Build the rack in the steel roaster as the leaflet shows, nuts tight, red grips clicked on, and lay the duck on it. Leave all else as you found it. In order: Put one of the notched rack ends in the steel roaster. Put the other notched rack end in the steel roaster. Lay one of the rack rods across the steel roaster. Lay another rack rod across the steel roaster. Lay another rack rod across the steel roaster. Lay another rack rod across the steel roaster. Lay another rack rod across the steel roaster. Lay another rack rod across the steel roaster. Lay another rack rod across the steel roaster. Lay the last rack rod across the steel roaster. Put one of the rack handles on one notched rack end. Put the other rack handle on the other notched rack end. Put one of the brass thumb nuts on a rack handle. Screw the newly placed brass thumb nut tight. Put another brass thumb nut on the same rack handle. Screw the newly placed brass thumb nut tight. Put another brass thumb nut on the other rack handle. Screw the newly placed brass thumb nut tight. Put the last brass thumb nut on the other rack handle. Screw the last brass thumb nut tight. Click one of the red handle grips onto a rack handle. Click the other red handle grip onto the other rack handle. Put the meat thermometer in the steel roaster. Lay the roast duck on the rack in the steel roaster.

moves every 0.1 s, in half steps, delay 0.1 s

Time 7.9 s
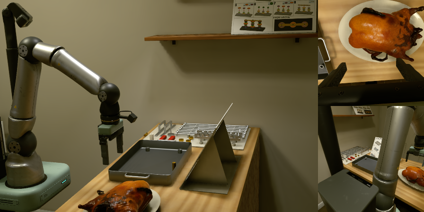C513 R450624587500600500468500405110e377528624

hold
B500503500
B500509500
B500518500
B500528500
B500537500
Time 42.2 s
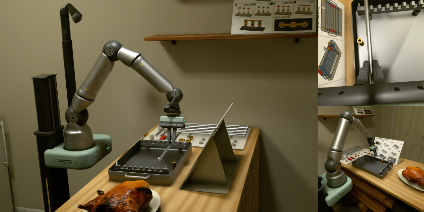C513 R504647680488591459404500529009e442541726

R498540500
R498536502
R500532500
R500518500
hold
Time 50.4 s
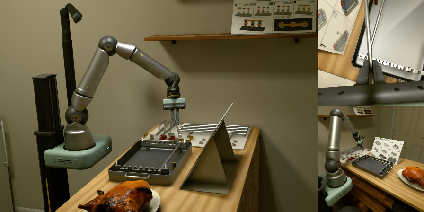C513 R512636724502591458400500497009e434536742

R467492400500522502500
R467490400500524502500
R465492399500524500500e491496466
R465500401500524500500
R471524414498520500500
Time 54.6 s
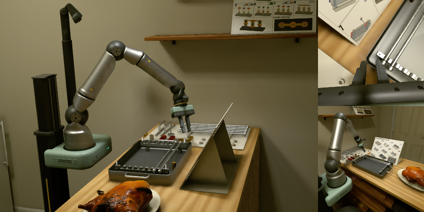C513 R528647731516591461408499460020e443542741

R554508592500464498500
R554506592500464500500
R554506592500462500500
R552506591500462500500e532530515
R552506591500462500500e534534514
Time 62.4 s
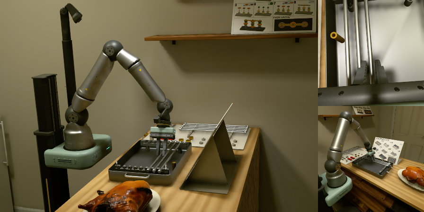C513 R492661685487590459404500529014e441541727

R502450502
R510432516500496498500
R521428534500488500506
R538454557500476500500
R553486577500468500500
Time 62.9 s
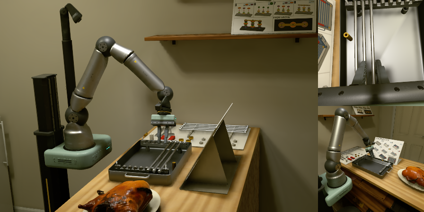C513 R496645690491591458402500522020e433536729

R557500586500466500500
R557504586500464500500
R557506586500466500500
R557506588500466500500
R557506588500466500500
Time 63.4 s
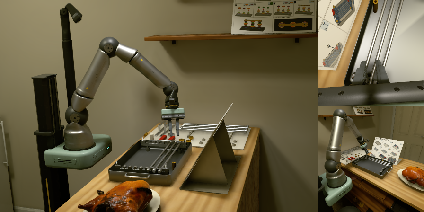C513 R512646714505590458401500489020e436537736

R557506588500464500500
R557506588500464500500
R557506588500466500500
R557506588502466500500e532522515
R557506586502466500500e530524513
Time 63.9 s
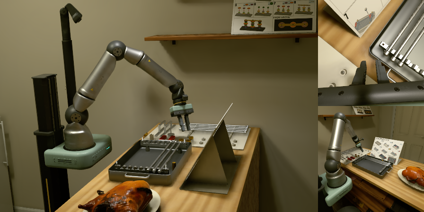C513 R527647739518591461410499457020e444542743

R557506586500466498500e531526519
R557506590500464498500
R555506590500464500500
R555506590500466500500
R557506590500466498500
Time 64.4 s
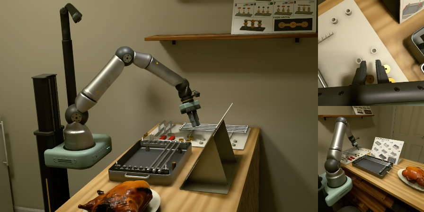C513 R543649764529591470429499429020e453550748

R557504590500464498500
R555506588500466500500
R553506587500466500500
R548506579502470498500
R540504565502474498500
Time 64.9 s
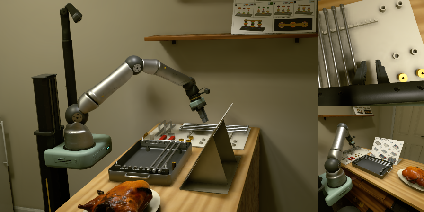C513 R558650788537591481456499410020e463563756

R529502547500482498500
R519502531500488500500
R510500516500494500500
hold
hold
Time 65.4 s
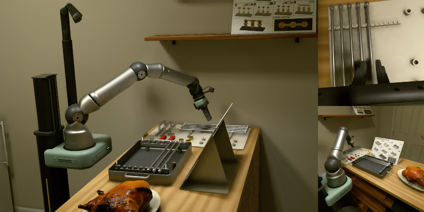C513 R564651798540591486468499405020e467571760

hold
R507526497e511516494
R513550494
R515562492
R511554496
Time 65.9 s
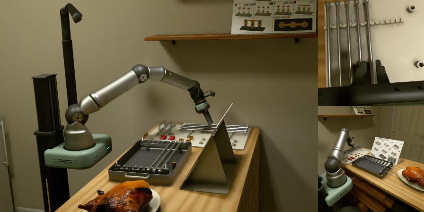C513 R566658797540591486468499405020e470575760

R506548499
R504540499
R502522500500498500500
R500506500
hold
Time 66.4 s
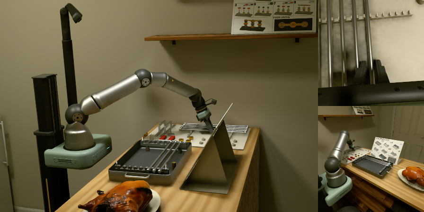C513 R567668797540591486469500405020e472581761

R500500500500500500480
hold
hold
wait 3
R500472500
R498442498
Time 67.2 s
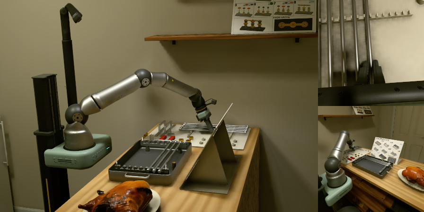C513 R567668797540591486469500405009e472581761

R487418490
R475410478500504500500
R454422460500518500500
R434444445500530500500
R421462435500534500500
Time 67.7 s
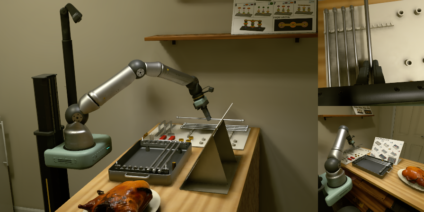C513 R562648792539591484463500407009e465566757

R416472430500534500500e442430470
R416478428500532502500
R416480428500532502500
R417480426500532500500
R417482422500534500500
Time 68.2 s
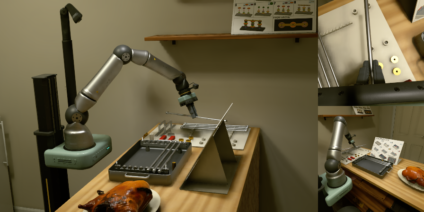C513 R541641775534591474439500421009e448547750

R420484420500534502500
R422488417500534502500
R427494413500534502500
R431498410500534502500
R438500409500536500500
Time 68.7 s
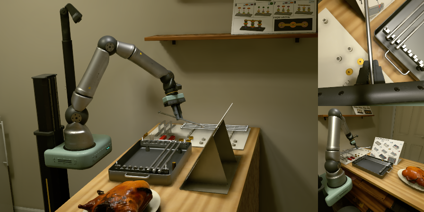C513 R517636750523591464415500447009e432535744

R443504410500536500500
R448508409500538502500
R450510407500538502500
R454514406500536500500
R457518402498538500500
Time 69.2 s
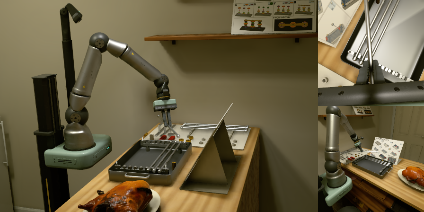C513 R501638724508591459402500480009e423531738

R461520401498538500500
R463522401500536500500
R464522405500534502500
R469520414500532500500
R476514435500524500500
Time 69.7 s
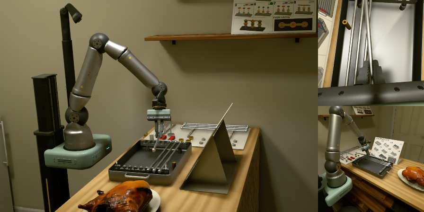C513 R491643699495591458401500512009e425532732

R483508455498516500500
R494504477498508500500
hold
hold
hold
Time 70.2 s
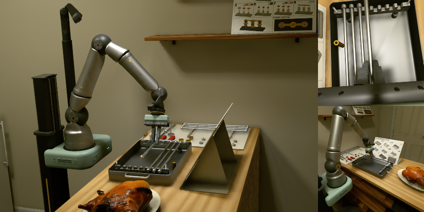C513 R486646686488591459404500529009e428533729

R500522502e511506492
R498544502
R500550500
R500542502
R500536500
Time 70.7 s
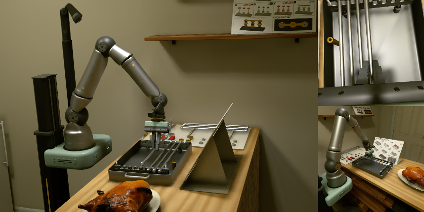C513 R486654686488590459404500529009e433536728

R500532500
R500520500
hold
hold
hold
R500500500500500500510
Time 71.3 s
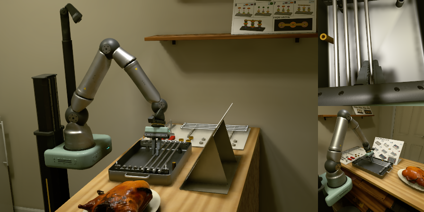C513 R486660686488591459404500529009e437538728

R500500500500500500505
hold
hold
R500484500
R500458500
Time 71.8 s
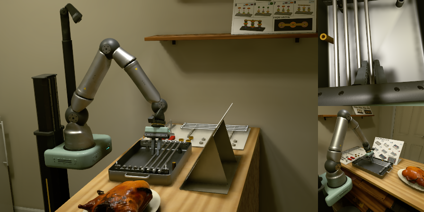C513 R486660686488591459404500529014e437538728

R506436511500496500500
R520426529502490500500
R538442553500482500506
R553474573500472500500
R561498587500466502500
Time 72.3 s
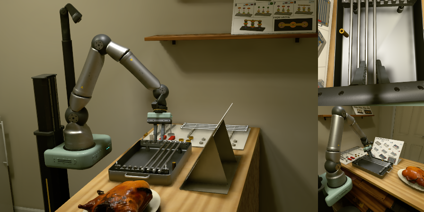C513 R491645693491591459402500521020e428533731

R563506589500466502500
R562506591500466500500
R562506591500466498500
R562506591500466498500
R563508589500466500500
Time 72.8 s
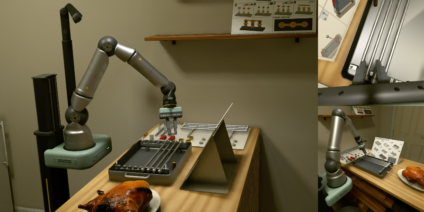C513 R508645718505591458401500488020e434536737

R562506591500464500500e534520518
R562506591500464500500
R562506591500466500500
R562506593502466500500
R562506591502466498500
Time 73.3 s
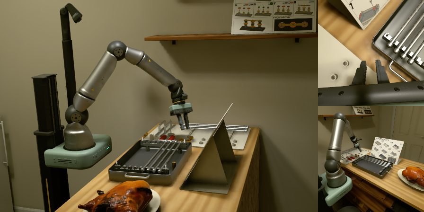C513 R527647746519591462412499453020e444542744

R562506591500466498500
R562506593500466498500
R562506591500466500500
R562504591500466500500
R560506593500466498500e539548522
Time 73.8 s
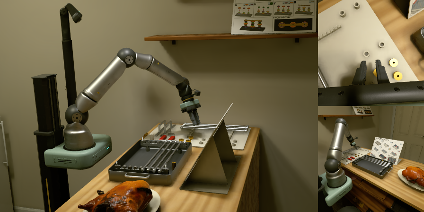C513 R545649771530591471432499427020e454552752

R560506593500464498500
R562506591500466500500
R557506588500468500500
R548506579500470498500
R539502559502478498500
